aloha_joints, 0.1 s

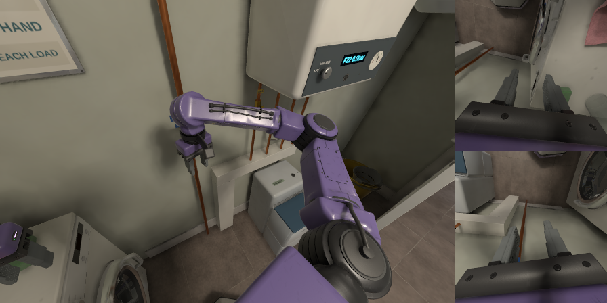R joints 102 54 95 109 -36 -124 94, 469 -204 178, 4 0 -100, -11 99 0, 44. L joints 140 54 55 118 -34 -100 77, 434 210 183, 5 0 -100, 14 99 1, 44. Torso joints 706. Base. Head -38 42. Camera 115 -53 579, 59 -46 -67, -62 -79 0
[2.441, 0.940, 0.964, 2.055, -0.591, -1.748, 1.346, 0.47, 1.787, 0.938, 1.652, 1.911, -0.637, -2.170, 1.637, 0.47, 0.706, 0.000, 0.000, 0.000, -0.663, 0.732]

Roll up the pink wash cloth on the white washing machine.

[2.442, 0.943, 0.963, 2.057, -0.592, -1.749, 1.345, 0.47, 1.788, 0.935, 1.651, 1.911, -0.636, -2.170, 1.639, 0.47, 0.706, 0.000, 0.000, 0.043, -0.663, 0.732]
